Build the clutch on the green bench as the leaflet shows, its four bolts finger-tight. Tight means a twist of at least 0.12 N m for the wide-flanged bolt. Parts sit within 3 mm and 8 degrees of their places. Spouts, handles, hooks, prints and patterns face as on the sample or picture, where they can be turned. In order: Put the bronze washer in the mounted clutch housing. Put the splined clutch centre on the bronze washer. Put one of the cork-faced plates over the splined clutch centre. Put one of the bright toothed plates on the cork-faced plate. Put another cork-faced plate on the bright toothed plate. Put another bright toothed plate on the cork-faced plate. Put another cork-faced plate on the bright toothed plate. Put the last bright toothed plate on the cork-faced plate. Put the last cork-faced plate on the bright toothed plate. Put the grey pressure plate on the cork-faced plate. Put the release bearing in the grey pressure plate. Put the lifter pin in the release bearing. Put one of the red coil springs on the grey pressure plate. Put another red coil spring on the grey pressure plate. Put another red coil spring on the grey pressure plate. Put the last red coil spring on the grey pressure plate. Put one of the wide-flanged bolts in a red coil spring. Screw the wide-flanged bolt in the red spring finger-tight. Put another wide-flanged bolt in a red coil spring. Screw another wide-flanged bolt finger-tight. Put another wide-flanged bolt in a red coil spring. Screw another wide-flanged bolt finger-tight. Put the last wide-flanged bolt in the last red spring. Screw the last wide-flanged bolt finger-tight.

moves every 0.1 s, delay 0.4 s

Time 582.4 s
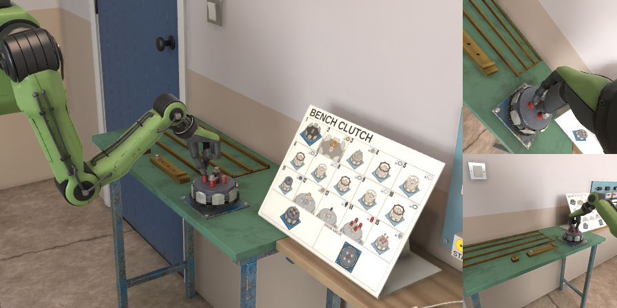C524 R485689659513599491567498574000t509536625i524551625m507545571r490541563e410677613

Rt503495500i496507500
Rt503495500i498507500
Rt498497500i502503500
Rt493500500i507500500
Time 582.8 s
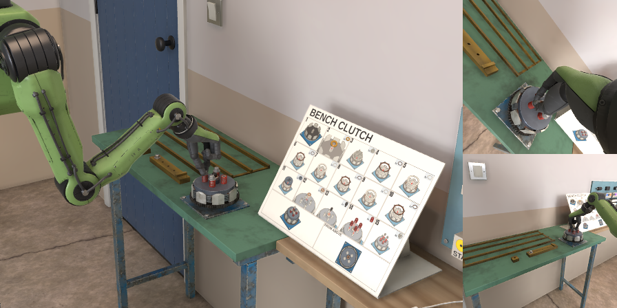C524 R485689659513599491567498574000t511535624i520553625m507545571r490541563e410677613

Rt490504500i509496500
Rt492506500i508495500
Rt498508500i502493500
Rt507512499i496488497
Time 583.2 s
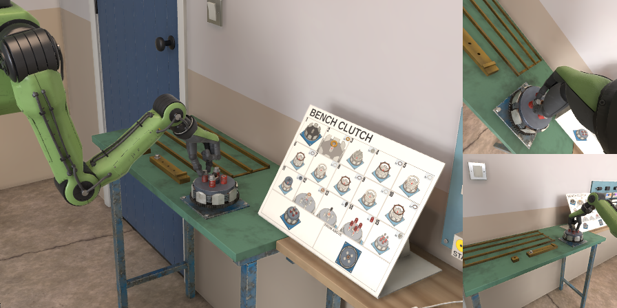C524 R484690659513599491567498574008t513530625i518561625m507545571r490541563e410677612

Rt513515497i493483494
Rt516510498i494486495
hold
hold
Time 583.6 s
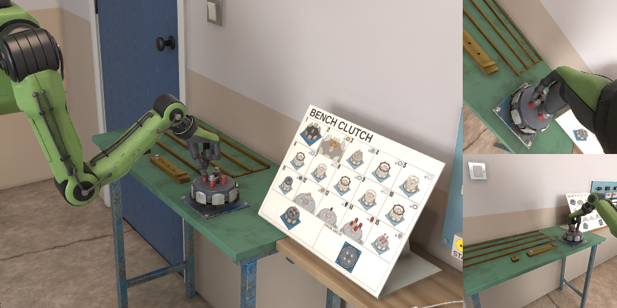C524 R485689659513599491567498574000t504535625i527556626m507545571r490541563e410677612

Rt510513496i497489495
hold
Rt508514495i497488494
Rt507515495i496487494
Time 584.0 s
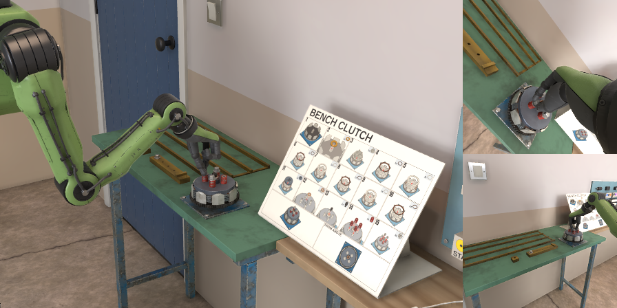C524 R484689659513599491567498574000t512535626i524552626m507545571r490541563e410677613

hold
Rt506516495
Rt500517494i500485493
Rt496510496i501492496
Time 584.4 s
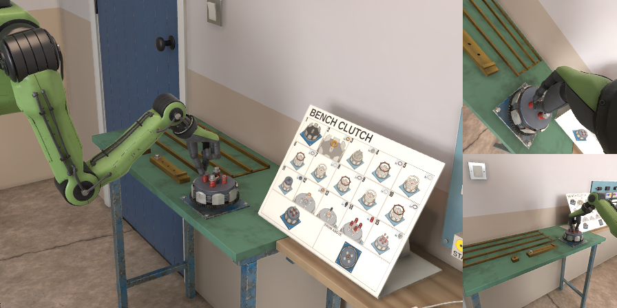C524 R484689659513599491567498574000t515535626i523552626m507545571r490541563e410677613

Rt491499499i503502499
Rt490494499i504505500
Ri502505501
Rt498496500i498504501
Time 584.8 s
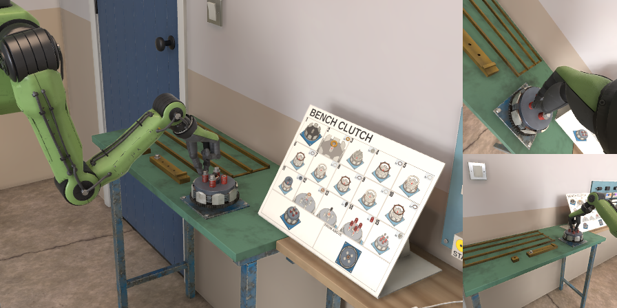C524 R484689659513599491567498574000t519536625i518554626m507545571r490541563e410677613

Rt503498500i495503500
Rt505498500i495501500
Rt499500500i501500500
Rt501501500i500501500m500499502r500499502
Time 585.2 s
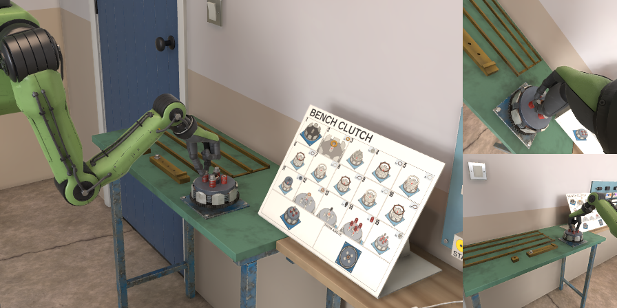C524 R485689659513599491567498574005t510532624i522559626m507545571r490541563e410677612

Rt502501500i498502499m500499504r500499503
Rt503502500i497501500
R500500500502503501500
R501500499504507503500i499500500
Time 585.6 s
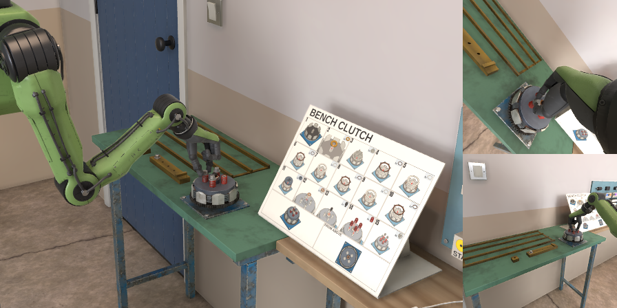C524 R485689659513599491567498574009t513529624i518561626m507545571r490541563e410677612

R502500499505510505500
R502500499505511505500
R501500500504507503500
R500500500502503501500
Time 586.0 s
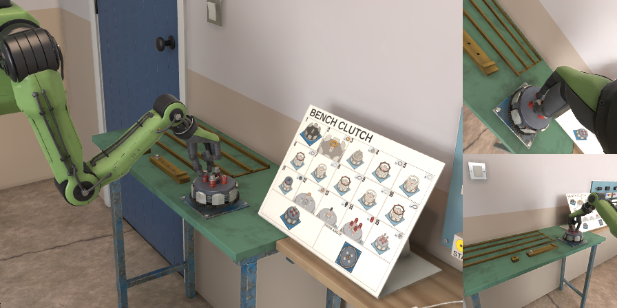C524 R485689659512599491569498573007t515531624i516563626m507544574r490540566e410677612

hold
hold
R500500500t500505500i500495500
Rt500501500
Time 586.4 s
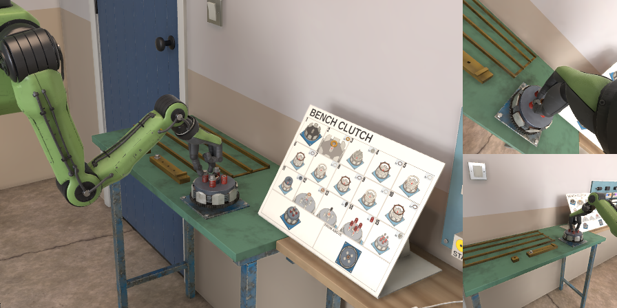C524 R485690658505600497578498563007t515531625i515562625m507544574r490540566e411677611

Ri501495500
Rt500504499i500498499
Rt501510497i501493497m500500498r500500499
Rm500500497r500500497
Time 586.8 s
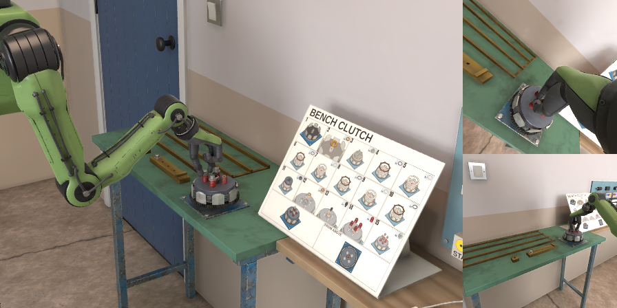C524 R485689658505600497578498562005t515532625i515560626m507544574r490540566e411677611

R500500500m500500497
Rt501509498i501493498m500500497r500500497
Rt501510497i501491497m500500497r500500497
Rt501511497m500500497
Rt501512496i502489496m500500497r500501498
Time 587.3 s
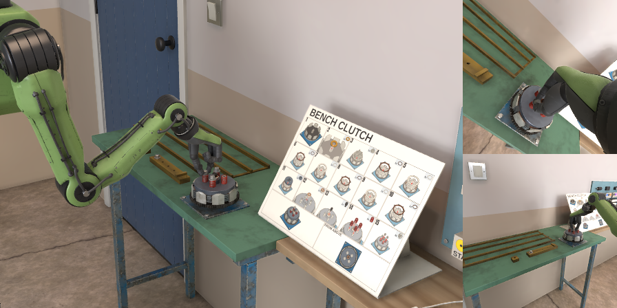C524 R485689658505600497578498562002t515534624i516558625m507544572r490540564e411677611

Rt501513496i502488496m500500497r500501498
Rt501515495m500500497r500501498
Rt502516495i503487495m500500497r500501498
Rt502517494i503486494r500501498
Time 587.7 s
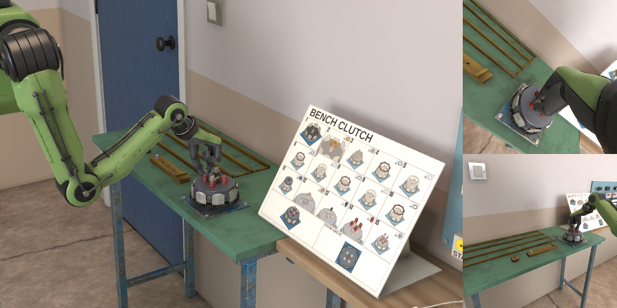C524 R485689658505600497578498562001t515535624i516557625m507544569r490540561e411677611

hold
Ri501485494m500500498r500501498
hold
hold
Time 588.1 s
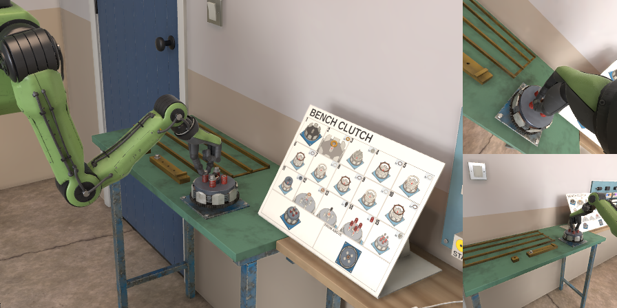C524 R485689658505600497578498562001t515535624i517557625m507545565r490542558e411677611

hold
Rt502514495i502487495m500500501r500500501
Rt500499499i501501499m500500502r500499502
Rt499495500i501505500m500500503
Rt496497500i504504500m500500503r500499502
Rt492500500i507500500r500500502
Rt491504500i509496500m500500502r500500502
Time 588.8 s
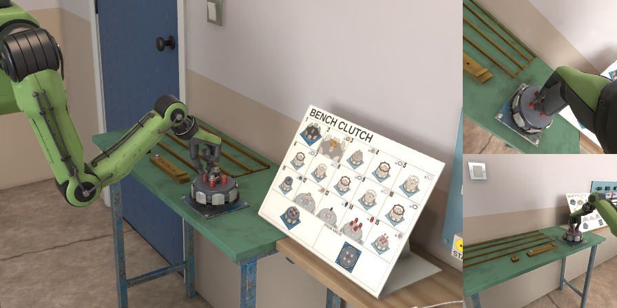C524 R485689658505600497578498562000t514535624i516556625m507545563r490543556e411677611

Rt492506500i507495500r500500502
Rt499508500i501493499m500500502
Rt508512499i496488497
Rt514515497i494484494r500500501
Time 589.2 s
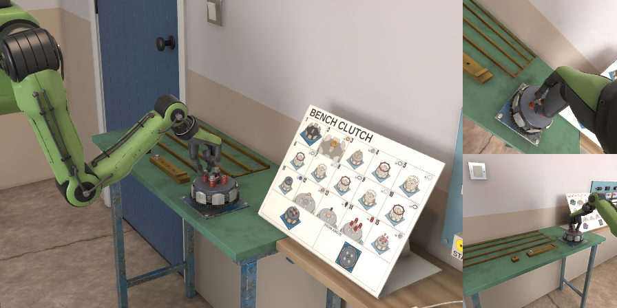C524 R485689658505600497578498562006t510532624i521560624m507544566r490542559e411677611

Rt515508498i495489496
Rt514509498
Rt514510497i495489495
Rt513513496m500500501
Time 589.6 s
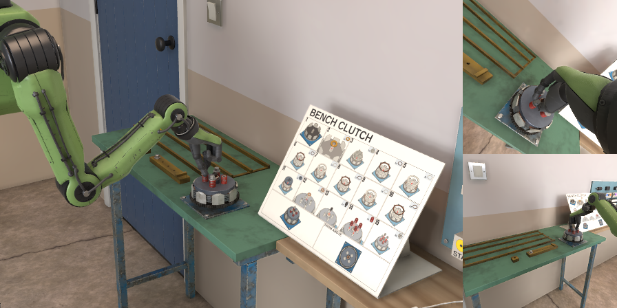C524 R485689658505600497578498562000t505540624i525552624m507544569r490542560e411677611

Rt513514495i497487494
Rt512516494i497486493
Rt512517493
Rt511519493r500500501
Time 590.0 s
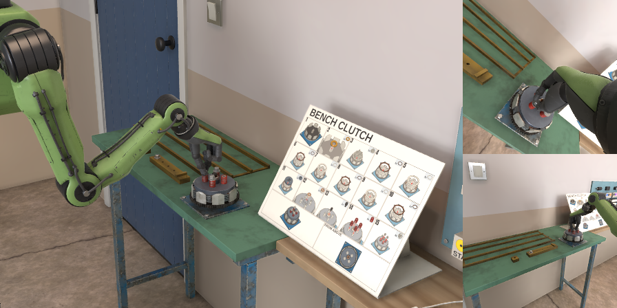C524 R485689659505600497578498562000t509537625i522553625m507544569r490542561e411677611

Rt509520492
Rt502500499i500501500
Rt501497500i499504500
Rt501496500i499505500
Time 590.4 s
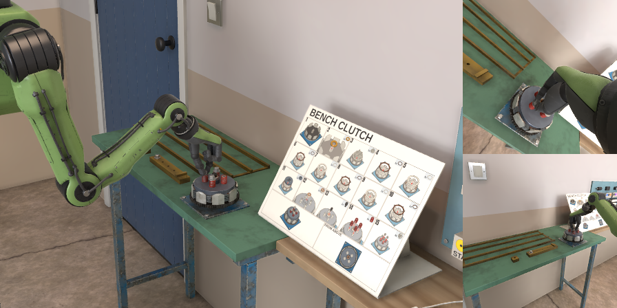C524 R485689659505600497578498562000t512535625i517555625m507544570r490542561e411677611

Rt499497500i502504500
Rt494500500i506501500
Rt490504500i509497500
Rt490506500i509494500
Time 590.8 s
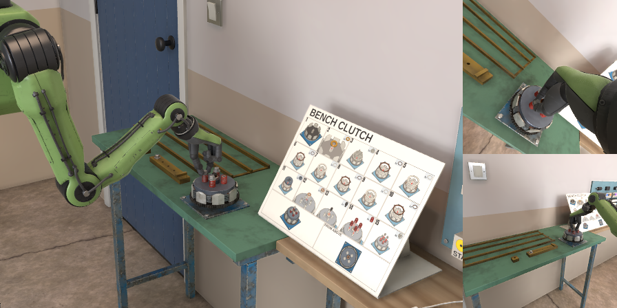C524 R485689658505600497578498562003t514533624i516558625m507545570r490542562e411677611

Rt495507499i504493499
Rt504510498i498490497
Rt512514497i494486495
Rt513514497i494485494
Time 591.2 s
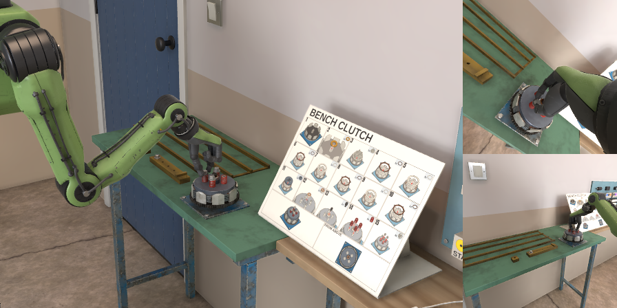C524 R485690658505600497578498562005t509532625i522560625m507545570r490542562e411677611

Rt515508499i496490496
Rt514509498i497490496
Rt514511497i498490496
Ri498489495
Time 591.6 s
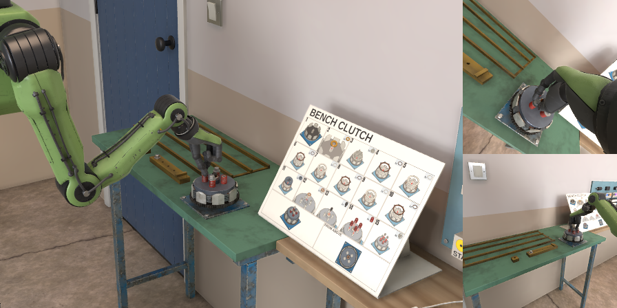C524 R485689658505600497578498562000t506540624i525552624m507545570r490542562e411677611

Rt512513496
Rt512514495
Rt511515495i498487494
hold
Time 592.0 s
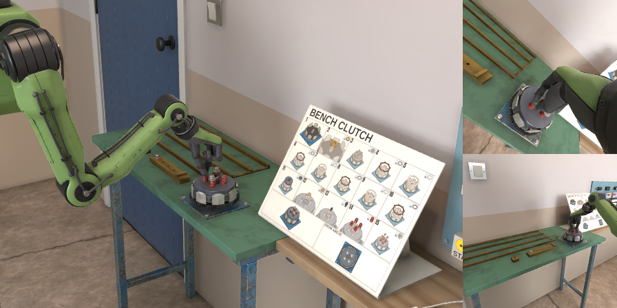C524 R485689658505600497578498562000t509537625i521554625m507545570r490542562e411677611

Rt511516495
Rt505514495i501488494
Rt500504498i502498498
Rt497496499i503504499
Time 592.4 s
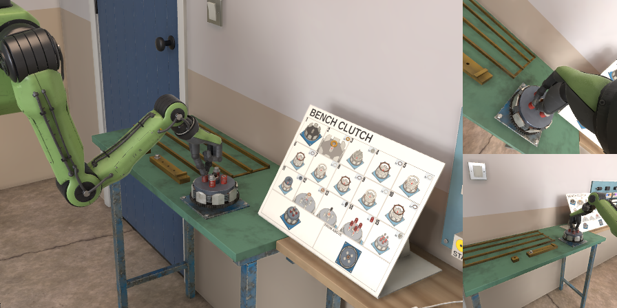C524 R485689658505600497578498562000t510536625i520555625m507545570r490542562e411677611

Ri501504500
Rt500496500i499504500
Rt503498500i497502500
Rt505498500i496502500
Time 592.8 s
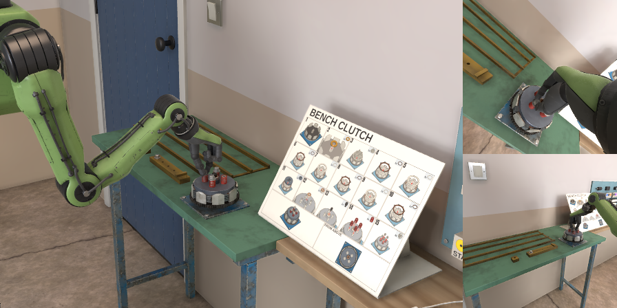C524 R485689658505600497578498562000t511536624i520556625m507545570r490542562e411677611

Rt499500500i501500500
Rt500501500i500500501m500499502r500499502
Rt503501500i498501501m499499504r500498504
Ri496501501
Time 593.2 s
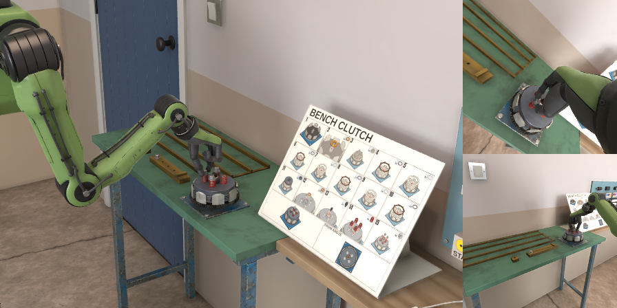C524 R485690658505600497578498562006t510531624i519560624m507545570r490542562e411677611

Rt503504500i498497500
Ri500496500m500500501
Rt500499500i500495500
Ri500495500
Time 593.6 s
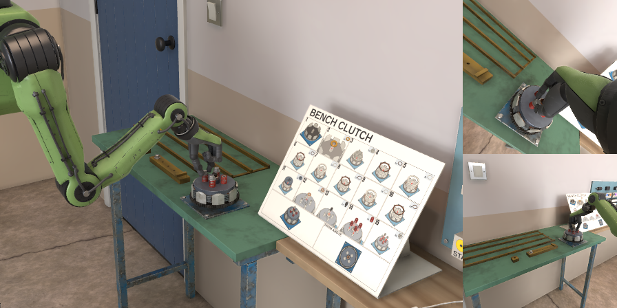C524 R485689658505600497578498562006t512531624i518561625m507544572r490541564e411677611

Rt501503499i500497499
Rt501511498i501492497m500500498r500500498
Rt502517495i503486494m500500497r500500497
Rt502517495i503485494m500500497r500500497
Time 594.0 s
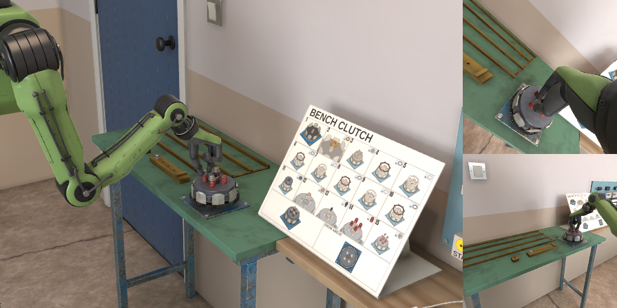C524 R485689658505600497578498562004t515533624i516559626m506543574r490540566e411677611

Ri503484493m500500497r500500497
Rt503516495m500500497r500500497
Ri502485494m500500497r500500497
Rt503517494m500500497r500500497
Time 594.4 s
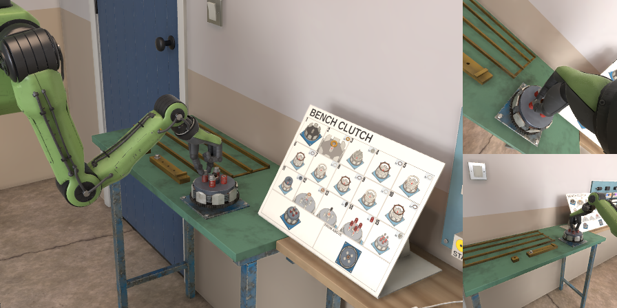C524 R485689658505600497578498562001t514534624i516557625m506544572r490540564e411677611

hold
Rm500500497r500501497
hold
Rm500500497
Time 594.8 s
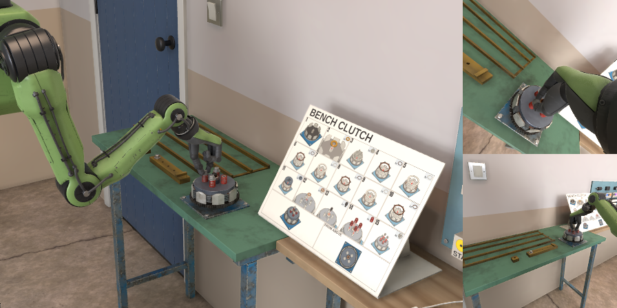C524 R485689658505600497578498562000t514535624i517556625m506544569r490540560e411677611

Rm500501498r500501499
hold
hold
Rr500501500
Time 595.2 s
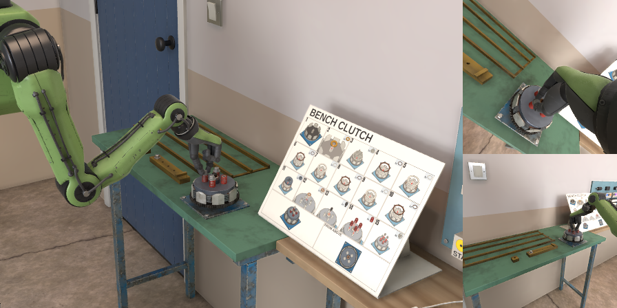C524 R485689658505600497578498562000t514535624i518556625m506544565r490541557e411677611

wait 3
Rt502511497i501490496m500500501r500500501
Rt500497500i501503500m500500502r500499502
Rt498496500i501504500m500500503r500499502
Rt495497500i505503500r500499502
Rt492502500i508499500m500500502r500500502
Rt491505500i509495500m500500502r500500502
Rt494507500i505494500
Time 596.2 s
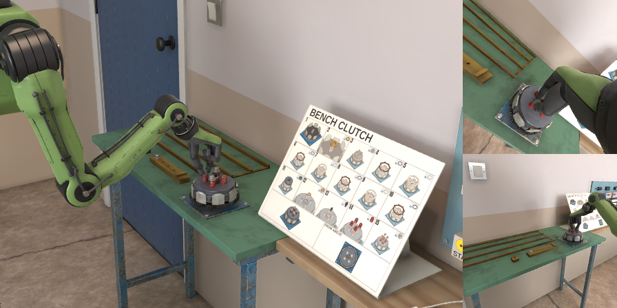C524 R485689658505600497578498562002t514534624i518557625m506545564r490542557e411677611

Rt501508500i499492499m500500502r500500501
Rt510512498i494487496r500500501
Rt514514497i492484494
Rt516508498i495490496r500500501
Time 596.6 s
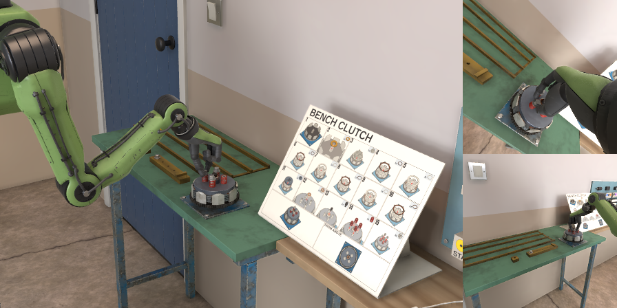C524 R485689658505600497578498562003t506534624i526558625m506545567r490542560e411677611

Rt515508498
Rt514511496i498490495m500500501
Rt513514495i496488493
Rt512515494i496486493
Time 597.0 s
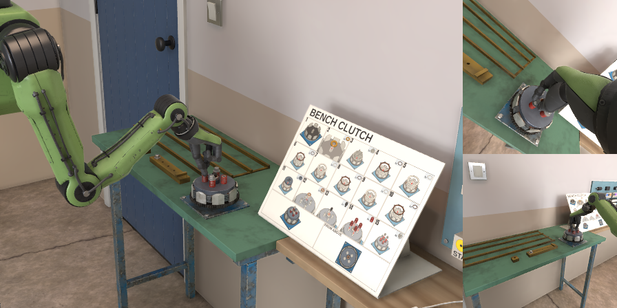C524 R485689658505600497578498562000t506540624i524552625m506545569r490542561e411677611

Rt511517493
Rt511518493i497484493
hold
Rt510519493r500500501
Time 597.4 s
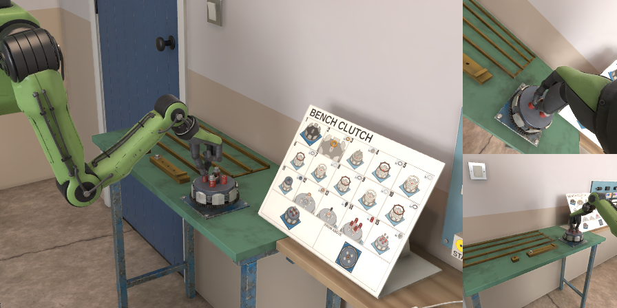C524 R485689658505600497578498562000t511536625i523554625m506545570r490542562e411677611

Rt503500499i500502500
Rt503497499i500505500
Rt502496500i499505500
Rt498497500i502503500
